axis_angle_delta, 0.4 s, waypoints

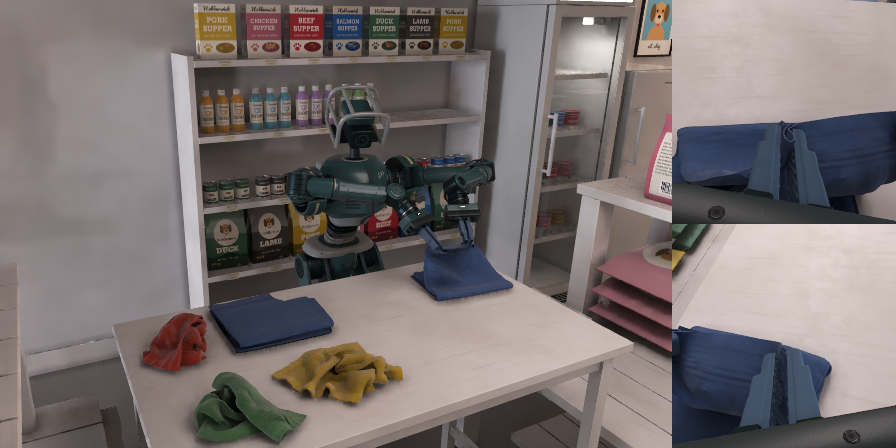R 586 -42 1061, 74 27 -62, 34 -94 -1, 7. L 595 82 1063, 73 -29 -62, -38 -92 -1, 8. Base. Camera 1936 -1174 1723, -82 47 -33, 50 87 1

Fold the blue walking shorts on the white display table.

right position: -4.2 0.1 -3.3; rotation: -0.10 0.99 0.05 0.5; gripper: 0.8
left position: -4.1 0.1 -3.2; rotation: -1.00 0.05 -0.06 0.5; gripper: 0.7
